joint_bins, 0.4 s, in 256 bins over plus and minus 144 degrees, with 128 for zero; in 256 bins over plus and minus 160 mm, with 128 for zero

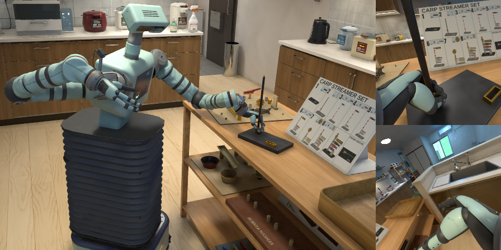R joints -65 52 101 131 128 -56 99, 296 -479 342, 72 57 -39, 53 -82 -21, 81, tips 13 -10 103, 18 89 104, 3 90 105. L joints 53 26 -31 96 35 -101 136, 653 112 38, 45 -40 -80, -67 -74 0, 0, tips 11 -34 101, 18 -38 103, 6 -44 104. Torso joints 167. Base. Camera 748 -1523 732, -24 89 -39, 96 27 3

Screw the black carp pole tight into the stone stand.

128 128 128 128 128 128 128 255 128 128 128 128 128 128 128 128 128 128 128 128 128 128 128 128 0 127 148 137 131 117 132 130 113 137 128 128 128 128
